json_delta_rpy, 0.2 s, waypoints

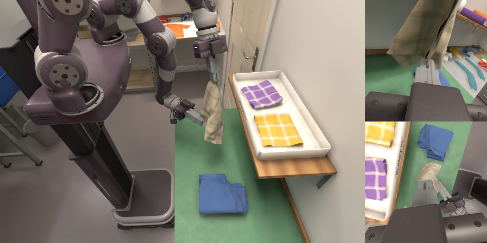R 461 -61 1254, 15 -34 -93, -92 -40 0, 2. L 415 -45 1021, 73 -67 -10, -64 -73 23, 2. Base. Camera 371 -630 1653, -4 68 -73, 100 -2 -7

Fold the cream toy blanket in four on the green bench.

{"right": {"position": {"x": -3.1, "y": -18.9, "z": -5.6}, "rotation": {"roll": 1.2, "pitch": 0.7, "yaw": 7.6}, "grip": 0.01}, "left": {"position": {"x": 0.6, "y": 11.5, "z": 16.3}, "rotation": {"roll": 5.4, "pitch": -0.5, "yaw": 1.8}, "grip": 0.00}, "base": {"forward": 0.0, "left": -0.3, "turn_left": 0.0}}
